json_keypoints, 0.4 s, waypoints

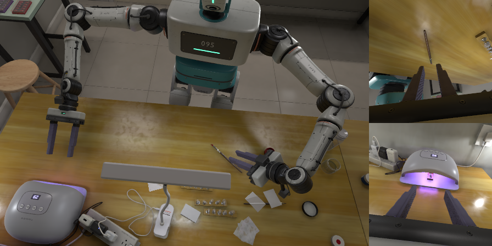R 588 -477 78, 90 7 -43, 8 -100 0, 70. L 452 193 78, -41 -60 -68, 83 -56 0, 30. Base. Camera 801 43 890, -49 -8 -87, -22 98 3
{"right": {"points": [479.8, -485.6, 129.4, 584.3, -431.7, 78.4, 591.7, -521.5, 78.2]}, "left": {"points": [501.0, 265.2, 160.0, 472.0, 179.0, 77.8, 431.0, 207.0, 77.9]}, "base": [0.0, 0.0, 0.000]}

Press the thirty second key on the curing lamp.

{"right": {"points": [452.9, -487.4, 109.4, 557.2, -433.3, 58.2, 564.7, -523.2, 57.8]}, "left": {"points": [501.2, 265.1, 160.0, 472.2, 179.0, 77.8, 431.2, 207.0, 77.9]}, "base": [-0.1, 0.0, 0.000]}
